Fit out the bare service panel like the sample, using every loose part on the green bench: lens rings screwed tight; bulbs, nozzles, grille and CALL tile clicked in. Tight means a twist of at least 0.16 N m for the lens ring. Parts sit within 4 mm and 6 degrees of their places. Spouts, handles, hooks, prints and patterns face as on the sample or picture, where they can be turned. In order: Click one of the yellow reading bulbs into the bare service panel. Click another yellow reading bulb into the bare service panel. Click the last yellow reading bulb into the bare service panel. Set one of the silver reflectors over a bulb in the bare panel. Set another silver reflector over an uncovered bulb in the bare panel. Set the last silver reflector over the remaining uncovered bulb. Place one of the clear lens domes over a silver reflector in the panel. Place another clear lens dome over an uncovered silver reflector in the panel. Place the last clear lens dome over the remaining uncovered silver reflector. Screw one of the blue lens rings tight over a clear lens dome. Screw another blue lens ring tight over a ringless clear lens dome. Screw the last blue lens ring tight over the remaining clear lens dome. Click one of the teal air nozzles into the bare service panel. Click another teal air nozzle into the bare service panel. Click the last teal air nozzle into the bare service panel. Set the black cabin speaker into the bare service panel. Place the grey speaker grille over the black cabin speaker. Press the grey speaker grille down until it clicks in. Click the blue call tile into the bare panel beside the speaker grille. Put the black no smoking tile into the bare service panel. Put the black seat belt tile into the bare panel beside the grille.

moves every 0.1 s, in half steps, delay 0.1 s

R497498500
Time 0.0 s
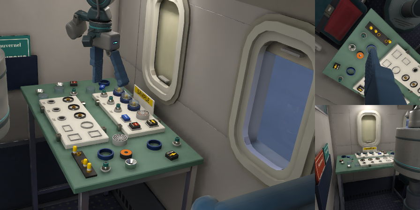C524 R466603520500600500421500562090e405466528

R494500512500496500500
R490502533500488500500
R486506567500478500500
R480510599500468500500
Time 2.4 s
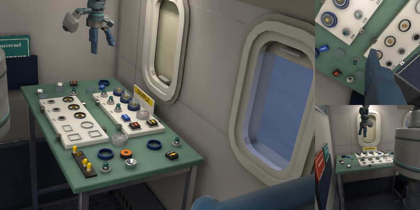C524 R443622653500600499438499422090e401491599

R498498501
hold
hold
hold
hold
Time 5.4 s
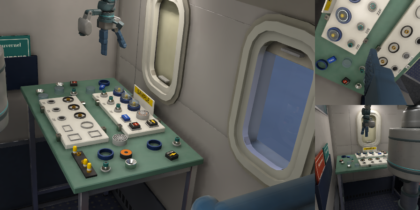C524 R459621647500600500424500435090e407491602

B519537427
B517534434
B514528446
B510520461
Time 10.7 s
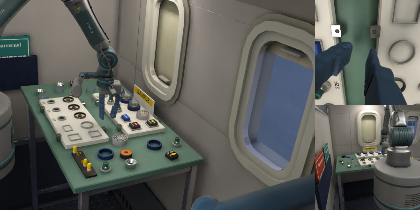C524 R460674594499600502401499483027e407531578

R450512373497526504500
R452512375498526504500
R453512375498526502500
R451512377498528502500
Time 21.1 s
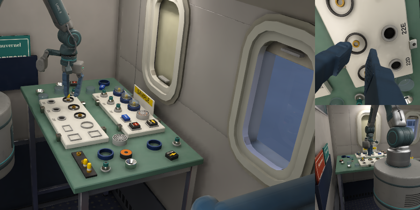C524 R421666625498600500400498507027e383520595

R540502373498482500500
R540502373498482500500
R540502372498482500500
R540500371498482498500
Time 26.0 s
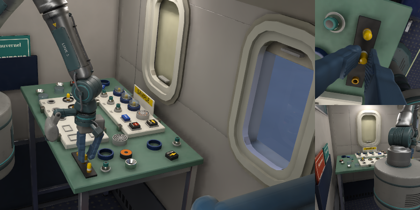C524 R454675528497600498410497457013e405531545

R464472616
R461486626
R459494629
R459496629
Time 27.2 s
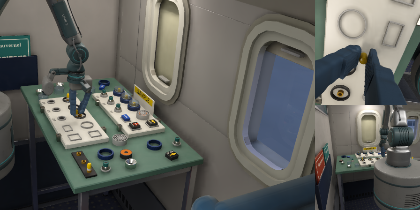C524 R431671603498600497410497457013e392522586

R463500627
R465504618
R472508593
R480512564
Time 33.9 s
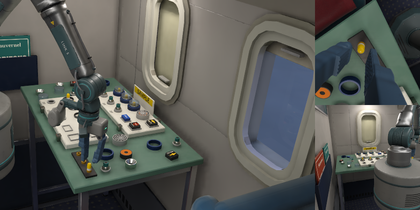C524 R458672519497600502406496534027e406533540

hold
hold
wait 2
R497498503
hold
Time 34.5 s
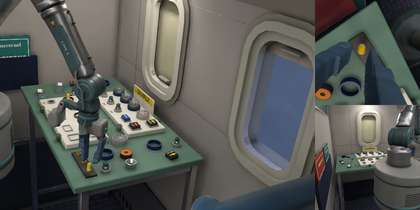C524 R458672519497600501406497534027e406533540

hold
hold
R500506500
R501516497
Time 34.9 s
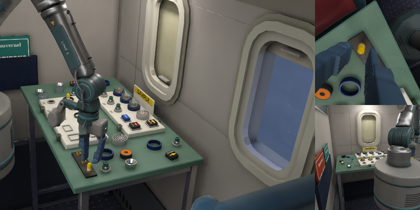C524 R458673520497600501406497534027e406533540

R501526497
R498530501
R498526501
R500518500499502498492
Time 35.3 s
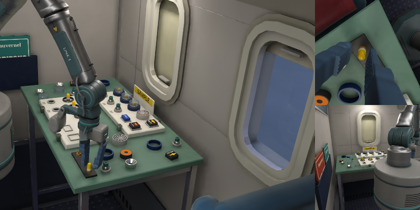C524 R459679519497600501406497534027e410537538

R500508500
R500504500500500500500
hold
hold
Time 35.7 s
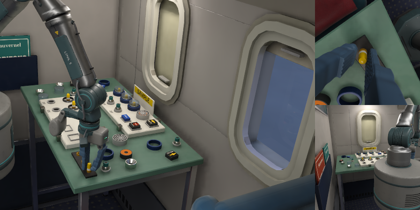C524 R459681519497600501406497535019e411538538

hold
R496496501500500500491
hold
hold
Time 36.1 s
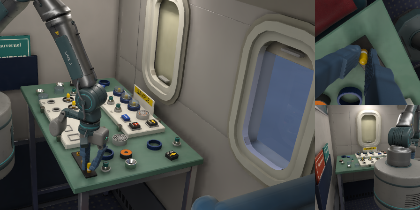C524 R459680519497600501406497535013e411538538

R498498501
R498498501500500500497
R498498501500500500497
R498496501499500498497
R498496501499500498497
R498496501500500500497
R498498501500500500497
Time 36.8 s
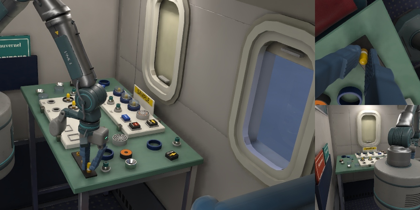C524 R459680519497600501406497535013e411538538

R498494501500500500497
R496476501500500500497
R495456510500500500497
R485452546500500500497
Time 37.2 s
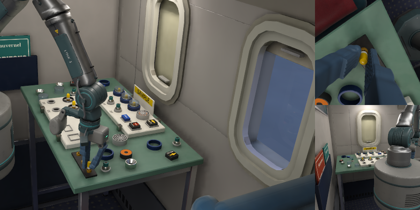C524 R459676520497600501406497535013e408535539

R475460588500500500497
R467476619500500500497
R464486628500500500497
R462494629500500500506
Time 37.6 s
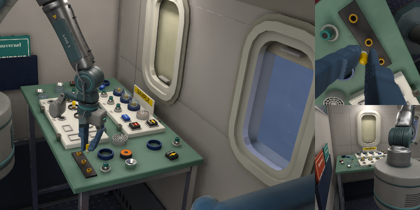C524 R454671540497600500406497535013e403528551

R462496629
R462498629
R463498631
R463496631
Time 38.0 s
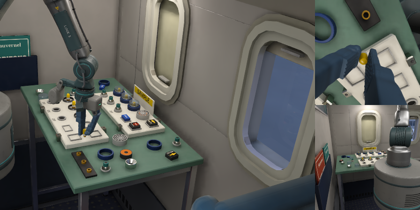C524 R447671566497600500406498535013e400525565

R463496631
R463498631
R463498631
R464500628
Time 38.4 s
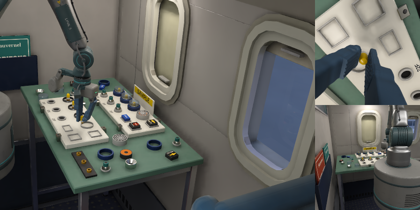C524 R440671592498600500406498535013e396523579

R466502621
R473508595
R481510564
R491508533
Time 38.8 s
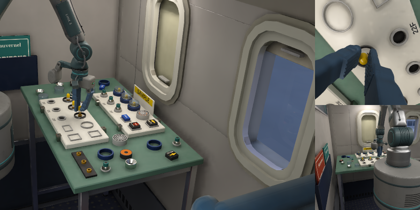C524 R434672611497600500406498535013e394525590

hold
hold
hold
hold
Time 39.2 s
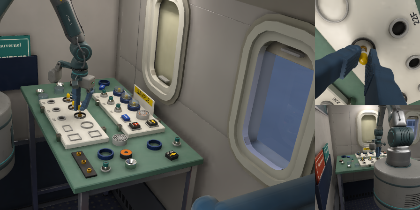C524 R434673613497600501406497535013e395525591

hold
R499498498
hold
hold
R499498498
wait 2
R498502501499500498490
R500504500499500496500
R499510498
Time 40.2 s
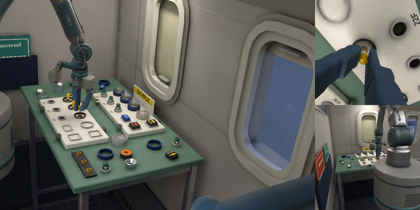C524 R434673613498600501406498535013e395526591

R499512498
R497514499
R497512499
R497512499
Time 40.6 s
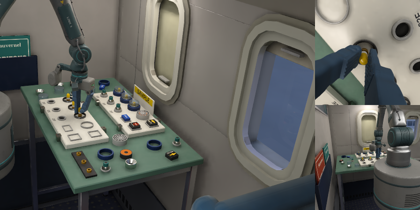C524 R434676613499600500406499535012e397527592

R499514498
R499512498
R499514496
hold
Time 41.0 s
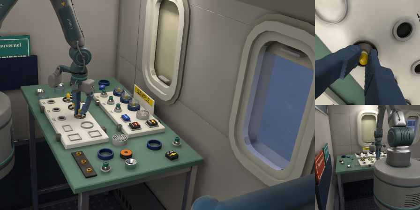C524 R434677613499600500406499535012e398528593

hold
R497508497
R497502497
R497498497
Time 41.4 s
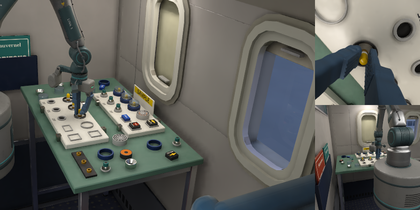C524 R434677613499600500406499535012e398528593

R497494497
hold
hold
R499496496499500498510
R497496497500500500509
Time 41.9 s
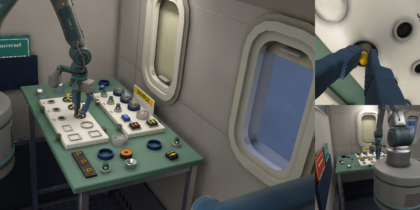C524 R434677613499600500406499535012e397528593

hold
R496496499
R496496501
hold
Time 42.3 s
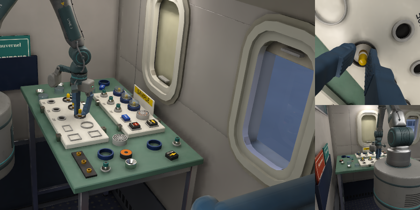C524 R434677612499600500406498535021e397527593

hold
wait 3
R499478498
R494456502499500498529
R476440522
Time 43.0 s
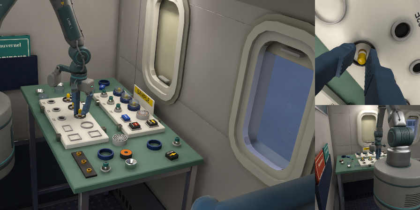C524 R434674613499600500406499535021e394525591

R453442545500498500500
R429462569
R415486582501496502500
R407502589501496502500
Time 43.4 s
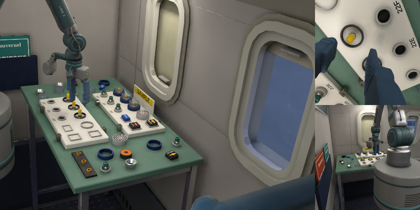C524 R423665622499600500406499534050e382520594

R405506591501496502500
R405506592501496502500
R404508591501496504500
R405508590503496503500
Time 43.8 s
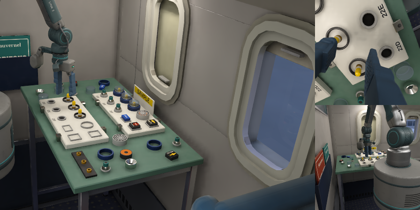C524 R405667641499600499405499531050e374521605

R407508589
R407508590503496503500
R407510592
R409518586503496503500
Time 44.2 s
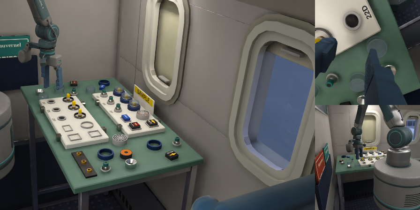C524 R386668659498600500404498529050e365524615

R417526579
R444536552
R474540524501498502500
R495528505
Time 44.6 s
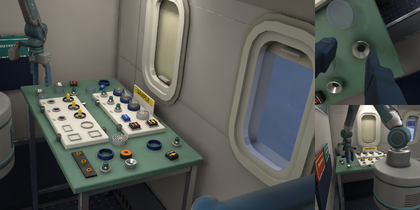C524 R372674673498600500404498528050e361529626

R500512500
R499500498
hold
hold
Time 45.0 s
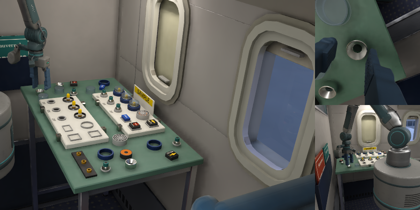C524 R372677673497600500404497527050e361531627

R498504499502500499500
R496510499
R495518497
R498522499500500500494
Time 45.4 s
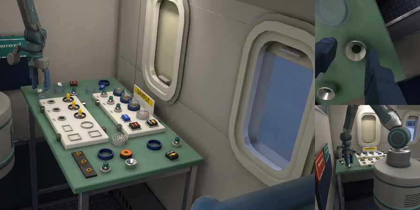C524 R371679673497600501404497527050e361532628

R501520498
R503514497
hold
R501500496
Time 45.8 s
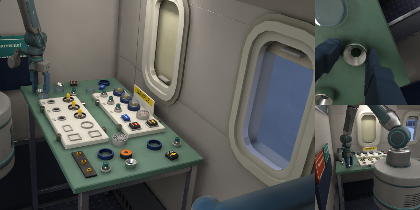C524 R372683673497600501404497527044e362534631

hold
R499498498500500500491
R499498498
hold
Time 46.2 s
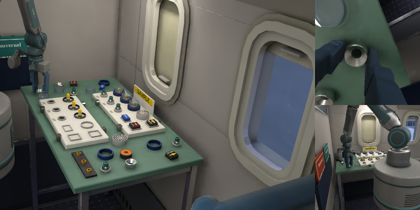C524 R372683673497600501404497527038e362534631

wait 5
R499498496
hold
hold
hold
R501482498
R507462494
R526442482
R551436467
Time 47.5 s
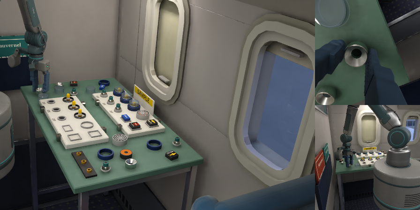C524 R373679672497600501404497527038e362530626

R575444454
R589458446
R596470442
R598474442
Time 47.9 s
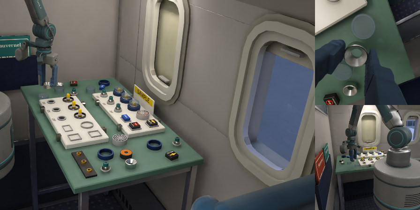C524 R388669663497600501404496527038e369524615

R596482442
R589488448
R568502460
R543510474
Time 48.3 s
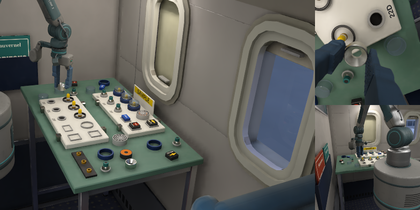C524 R407666653496600501404496527038e377524608

R519510486
hold
hold
hold
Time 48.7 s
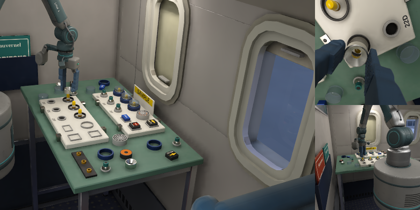C524 R411668651497600501404497527038e379525609

R498502499
R498506499
R498512499
R498518499
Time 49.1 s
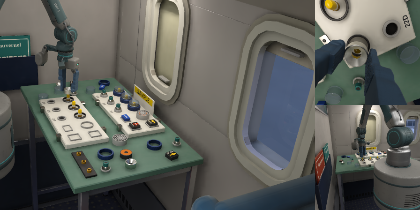C524 R410669651497600500404497527038e380525610

R499522498
R499524496
R499522496
R499522498
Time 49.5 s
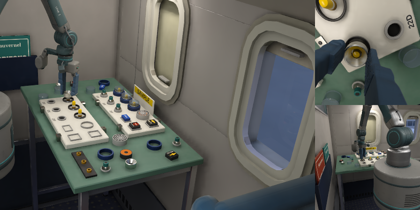C524 R410674651497600500404497527038e382528612

R499518498
R499514498
R499506498
hold
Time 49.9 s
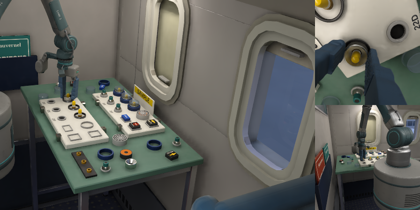C524 R410677651497600500404497527038e384530614

hold
R499498498500500500509
hold
hold
hold
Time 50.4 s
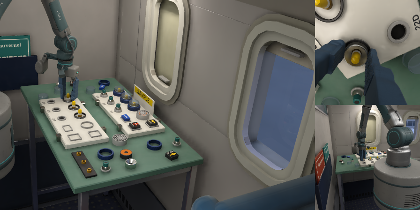C524 R410678651497600500404497527047e384530614

hold
R495498497
R495496497
R496496499
hold
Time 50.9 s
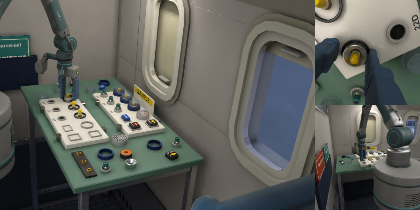C524 R410677651497600500404497527047e383530614

hold
hold
R499478496
R497458503502498499503
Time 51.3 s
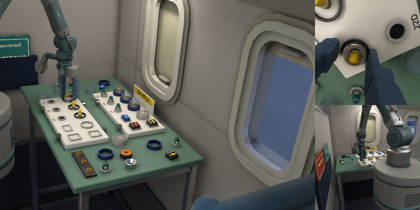C524 R410677651497600500404497527047e383529614

R487444527502492499500
R472452555500482500500
R460478587500474500500
R453508604500468500500
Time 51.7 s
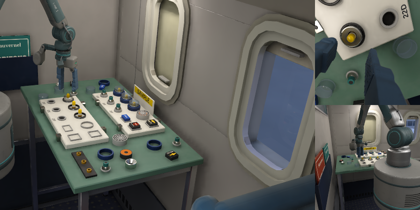C524 R405668661497600501401497517050e376526614

R450526612500466500500
R448528612500466502500
R449526608502466502500
R453526601502468502500
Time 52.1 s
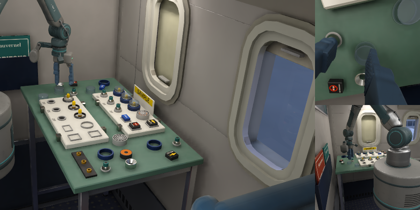C524 R395673683497600499400497493050e372535629

R462522580502474500500
R473516555502482500500
R487506526
R494502509
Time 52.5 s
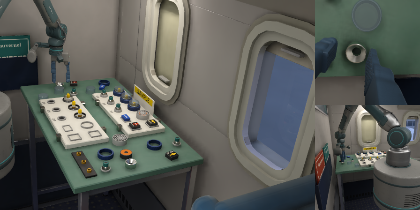C524 R389677696497600498402497480050e370542637

R500498500
hold
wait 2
R498502498
R496510497
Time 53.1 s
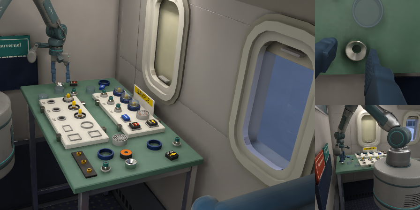C524 R389677696497600499402497480050e370542637

R496518497
R498520498500500500495
R502518498
R504512499
